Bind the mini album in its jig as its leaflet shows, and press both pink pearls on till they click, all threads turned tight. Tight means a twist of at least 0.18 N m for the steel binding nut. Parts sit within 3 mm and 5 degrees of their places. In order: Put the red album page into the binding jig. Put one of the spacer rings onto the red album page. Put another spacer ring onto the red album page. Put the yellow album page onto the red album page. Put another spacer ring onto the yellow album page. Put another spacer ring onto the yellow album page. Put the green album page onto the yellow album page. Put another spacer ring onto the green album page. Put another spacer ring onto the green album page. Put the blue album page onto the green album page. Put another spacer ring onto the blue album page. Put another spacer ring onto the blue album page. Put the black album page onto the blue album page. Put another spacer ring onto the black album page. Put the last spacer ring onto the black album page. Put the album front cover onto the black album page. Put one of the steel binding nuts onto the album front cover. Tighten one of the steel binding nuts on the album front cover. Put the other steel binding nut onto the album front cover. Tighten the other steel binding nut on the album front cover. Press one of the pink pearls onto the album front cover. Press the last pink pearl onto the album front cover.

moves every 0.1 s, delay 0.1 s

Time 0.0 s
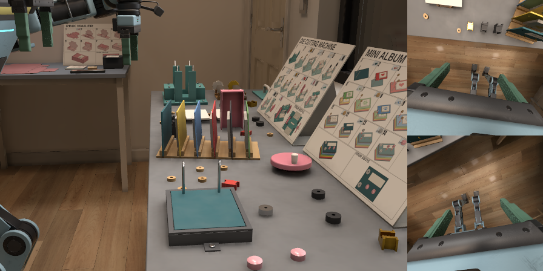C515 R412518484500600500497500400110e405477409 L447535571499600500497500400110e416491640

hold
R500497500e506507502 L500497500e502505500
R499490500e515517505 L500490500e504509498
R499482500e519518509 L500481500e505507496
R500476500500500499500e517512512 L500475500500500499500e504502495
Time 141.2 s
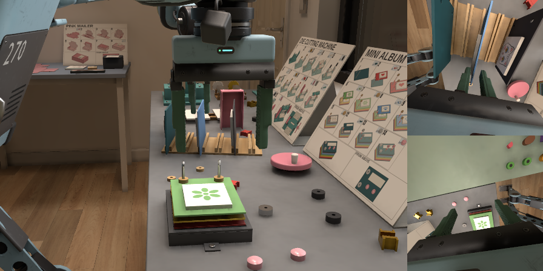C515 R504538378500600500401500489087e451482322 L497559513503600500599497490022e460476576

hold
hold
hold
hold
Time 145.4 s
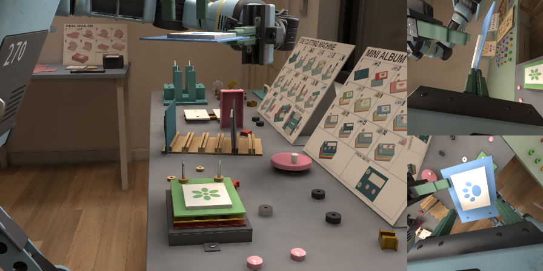C515 R491503443500600500447500415090e482459367 L511510444447500416500600500002e481498538

R499517499
R500509499
R500503500
hold
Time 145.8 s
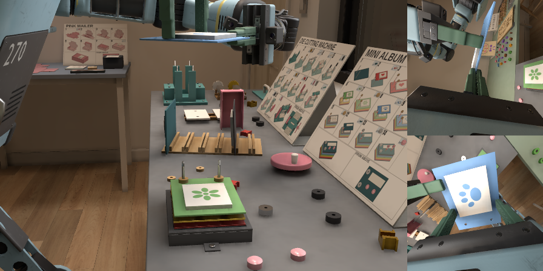C515 R491509443500600500447500415090e484462367 L511510444446500416500600500002e481498538

hold
R500500500500500500460
R500500500500500500460
R500500500500500500460
R500500500500500500460
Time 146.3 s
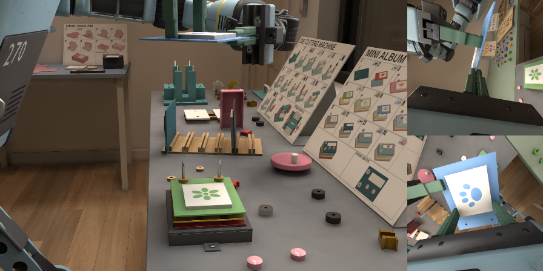C515 R491509443500600500447500415074e484462367 L511510444446500416500600500002e481498538

R500500500500500500490
R500500500500500500490
R500500500500500500490
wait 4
L500500500500500500520
hold
hold
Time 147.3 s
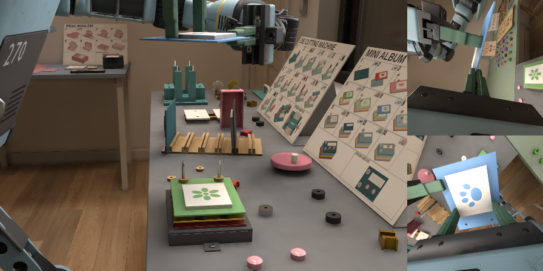C515 R491509443500600500447500415073e484462367 L511510444447500415500600500010e481498538

hold
hold
hold
L504500508
L513500521
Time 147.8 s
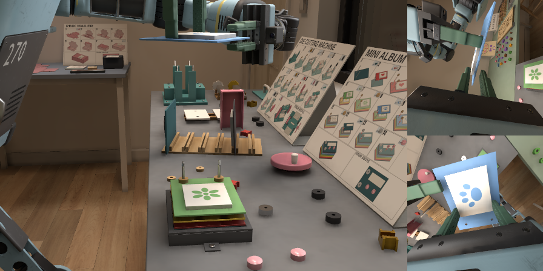C515 R491509443500600500447500415073e484463367 L511510445446500416500600500022e481498538

R500502499500501500500 L517502532501502498500
R501506498500504500500 L514507536502504494500
R503513495500507500500 L504513533505508488500
R505520492500510500500e499506492 L491520527508512482500
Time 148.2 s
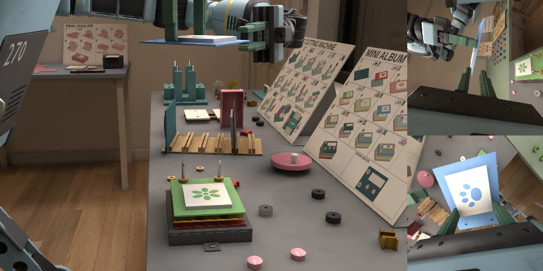C515 R491511443500600500444500417073e484463366 L517512458444506418507600502022e481498538

R505524490500513500500 L483523522509514478500
R505525489500514499500 L481525521509515477500e498482511
R505525490500513499500 L482525522509515477500e498481513
R505525490500513500500 L483525522510515477500
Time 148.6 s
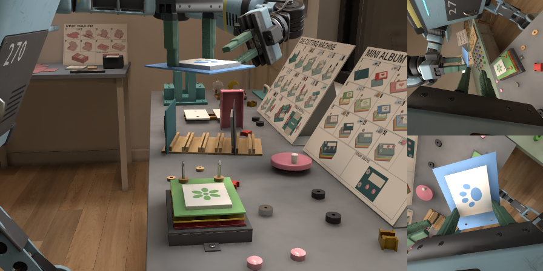C515 R493522438501600500429500429073e483467362 L510522468435535433540591509022e480492541

R505526490500514500500 L484525522510515477500
R505525489500514500500 L485524522510515477500
R505525489500513500500 L485525522510515477500
R506525490500513500500 L486524522509515477500
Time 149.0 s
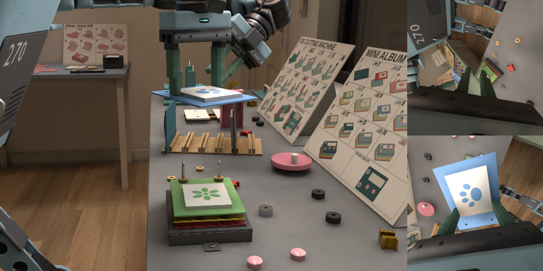C515 R496533434500600500416500446073e483473358 L503533478440566455571570509022e478485549

R505525490500514500500e498510492 L487523523509515477500
R505525490500514500500e498509493 L487523523510514477500e489480517
R505525490500513499500 L488522522510514477500
R506525489500513499500 L488521522509515478500
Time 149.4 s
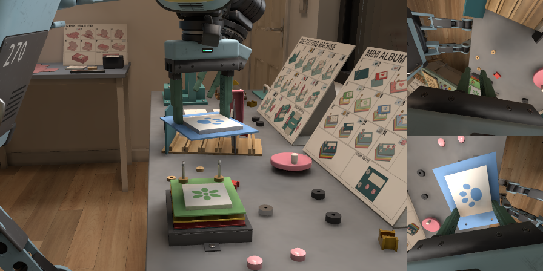C515 R498544429500600500407500464073e482478355 L497544488460589477591541498022e473477558

R505526490500513500500 L488521522509515478500
R505525490500513500500 L489520521509514478500
R504522491500512500500 L491517518508512480500
R504518493500509500500 L493512513506509485500
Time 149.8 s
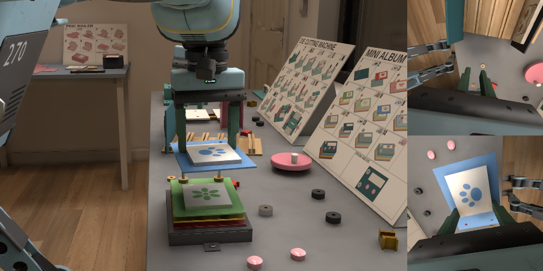C515 R500555425500600500401500484073e481484352 L492553497489599495597510480022e468472564

R502513497500505500500 L496507508504506492500
R501506499 L499503503502502497500
hold
R500499500 L500500500500500500500
